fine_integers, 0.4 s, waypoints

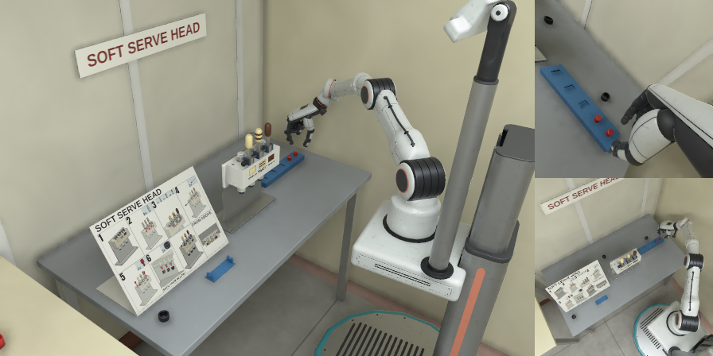R 687 -469 90, 0 0 -100, 98 20 0, 24, tips 21 34 177, 21 98 178, 9 62 105, -14 57 94, -30 56 84. Base. Camera -150 1302 1128, 41 -74 -53, -87 -50 1
68693,-46883,9027,-19821,-24372,50,2444,2133,3436,17662,2137,9844,17789,893,6174,10534,-1411,5726,9355,-2998,5594,8409,0,0,0

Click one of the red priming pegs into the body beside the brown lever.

69346,-45733,4534,-19820,-24375,48,2419,2126,3376,17663,2152,9846,17776,886,6220,10483,-1414,5722,9290,-2959,5599,8419,11,1,0
